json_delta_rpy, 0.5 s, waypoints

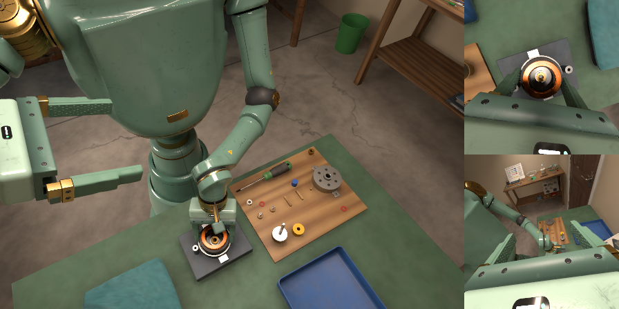R 415 -147 535, -3 91 -41, 100 2 -3, 110. L 435 -42 74, 29 -17 -94, -50 -86 -1, 80. Base. Camera 683 -125 820, -50 27 -82, 48 88 0

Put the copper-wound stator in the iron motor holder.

{"right": {"position": {"x": -0.2, "y": 0.5, "z": 0.0}}, "left": {"position": {"x": -1.2, "y": 0.0, "z": 0.6}, "rotation": {"roll": 0.1, "pitch": -0.1, "yaw": 0.0}, "grip": 0.85}}
